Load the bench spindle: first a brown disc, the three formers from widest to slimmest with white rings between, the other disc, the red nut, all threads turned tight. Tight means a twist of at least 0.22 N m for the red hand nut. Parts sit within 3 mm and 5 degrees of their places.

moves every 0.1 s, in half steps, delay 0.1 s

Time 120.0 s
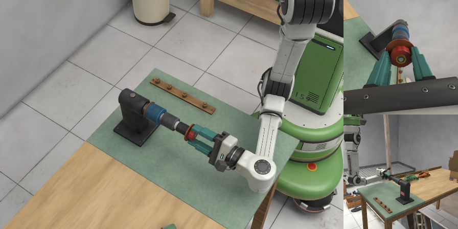C554 R509775435419499558519405526036e580775481

hold
hold
hold
hold
R500500500461500525500
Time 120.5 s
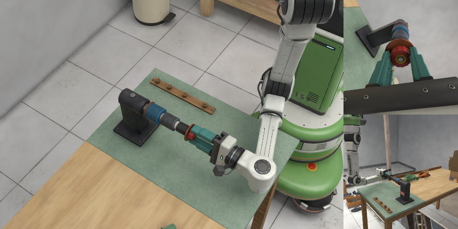C554 R509775435419499558512402516034e580775481

R500500500425500552500
R500500500410500563500
R500500500410500563500
R500500500408500565500
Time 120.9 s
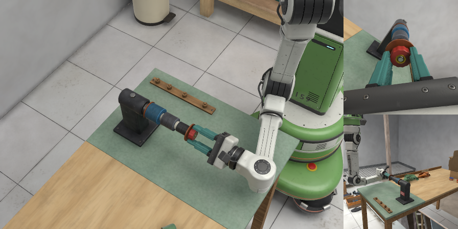C554 R509775435419500558543432560034e580775481

R500500500408500565500
R500500500408500565500
R500500500410500565500
R500500500410500565500e495500504
